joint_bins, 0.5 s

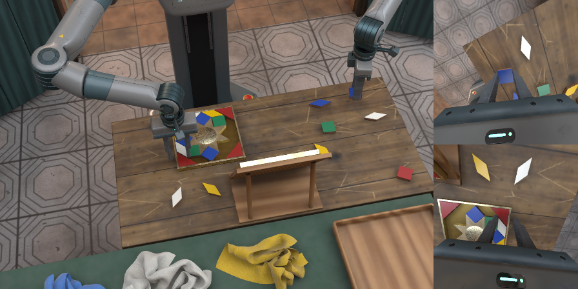R joints 87 35 -97 105 -95 82 -108, 582 -155 49, 0 0 -100, -3 -100 0, 45. L joints 91 77 -103 120 -97 79 -63, 461 449 53, 1 0 -100, 96 -29 0, 40. Torso joints 670. Base. Camera 1609 -151 1471, -59 7 -81, 18 98 -5

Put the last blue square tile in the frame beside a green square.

129 123 130 102 133 128 109 89 127 75 132 144 128 131 168 72 129 128 128 128
